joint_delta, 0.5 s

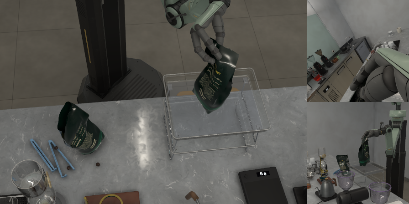R joints 9 39 118 -57 -98 95, 652 -289 534, 77 -47 -42, -52 -85 0, 0, tips 6 53 145, 27 55 148, 4 70 154, -16 63 146. Torso joints 793. Camera 937 -1002 1483, -30 42 -86, 78 62 4

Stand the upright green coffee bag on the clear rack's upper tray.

R487451481497532562500t515516495i499494497m502485493r501496499
